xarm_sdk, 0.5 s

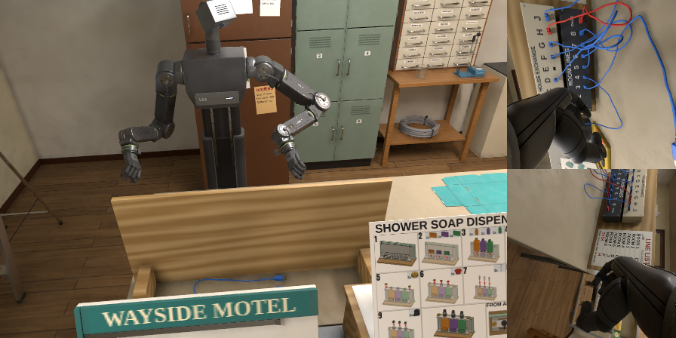R 417 -379 152, 55 -48 -68, 65 76 0, 16, tips 14 19 91, 14 60 91, 5 37 62, -8 34 55, -18 33 50. L 436 345 139, 24 69 -68, -95 33 -1, 16, tips 14 -20 90, 14 -59 91, 5 -37 62, -8 -34 55, -18 -33 50. Base. Camera 1722 93 1019, -84 3 -54, 6 100 -4
right.set_servo_cartesian([416.5, -379.2, 152.1, -179.7, 46.9, 139.7])
right.set_gripper_position(171)
right.move_thumb(14.1, 19.3, 90.7)
right.move_index(14.3, 59.6, 91.5)
right.move_middle(5.4, 36.7, 62.0)
right.move_ring(-8.1, 33.7, 55.3)
right.move_little(-17.9, 33.0, 49.8)
left.set_servo_cartesian([435.5, 344.9, 138.6, -179.5, 46.9, -108.6])
left.set_gripper_position(164)
left.move_thumb(14.0, -19.6, 90.4)
left.move_index(14.4, -58.8, 91.1)
left.move_middle(5.4, -36.8, 62.4)
left.move_ring(-7.9, -33.8, 55.5)
left.move_little(-18.2, -32.7, 50.1)
base.move(0.0, 0.0, 0.0)

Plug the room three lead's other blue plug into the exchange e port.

right.set_servo_cartesian([416.3, -379.6, 152.0, -179.7, 46.9, 139.7])
right.move_thumb(14.1, 19.4, 90.7)
right.move_index(13.7, 60.5, 91.1)
right.move_middle(5.4, 36.7, 61.3)
right.move_ring(-8.1, 33.6, 55.4)
right.move_little(-17.8, 33.1, 49.9)
left.set_servo_cartesian([401.7, 385.1, 75.0, -179.8, 47.2, -77.7])
left.set_gripper_position(168)
left.move_thumb(14.3, -19.1, 90.3)
left.move_middle(5.4, -36.8, 62.5)
left.move_ring(-7.9, -33.8, 55.6)
